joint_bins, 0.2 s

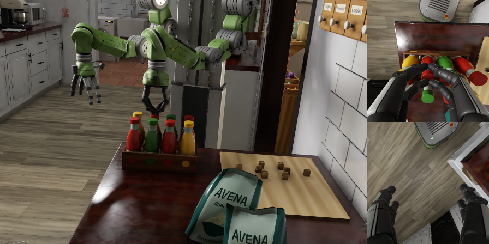R joints 24 -31 83 57 126 139 41, 417 -351 165, 0 0 -100, 49 87 0, 126, tips 18 -74 147, 18 74 147, -18 74 147, -18 -74 147. L joints -23 12 46 57 117 150 65, 536 6 193, 2 0 -100, -25 97 0, 0, tips 19 6 146, 18 -6 147, -18 -4 144, -18 9 144. Torso joints 836. Base. Camera 1736 460 604, -91 -26 -33, -30 95 6

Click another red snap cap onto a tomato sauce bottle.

127 131 127 125 128 128 129 255 128 128 128 128 128 128 128 128 128 128 128 128 128 131 118 131 136 119 135 0 128 128 128 128 128 128 128 128 128 128 128 128 128 128 128 128
